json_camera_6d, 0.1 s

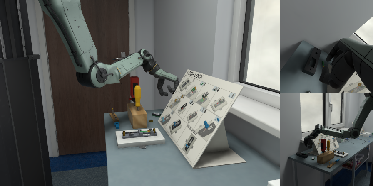R 167 16 1144, 15 96 23, 99 -15 -2, 10, tips 23 36 129, 23 77 130, 8 52 89, -13 48 80. Base. Camera 398, -1 -97 -24
{"arm": {"position": [0.167, 0.016, 1.144], "rotation": [-0.017, -0.235, 0.972, 0.989, -0.149, -0.019], "gripper": 0.010, "thumb": [0.023, 0.036, 0.129], "index": [0.023, 0.077, 0.130], "middle": [0.008, 0.052, 0.089], "ring": [-0.013, 0.048, 0.080]}, "base": [0.000, 0.000, 0.000]}

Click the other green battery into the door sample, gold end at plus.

{"arm": {"position": [0.195, 0.042, 1.151], "rotation": [0.122, -0.246, 0.961, 0.990, -0.040, -0.136], "gripper": 0.010, "thumb": [0.023, 0.036, 0.129], "index": [0.023, 0.077, 0.130], "middle": [0.008, 0.052, 0.089], "ring": [-0.013, 0.048, 0.080]}, "base": [0.000, 0.000, 0.000]}
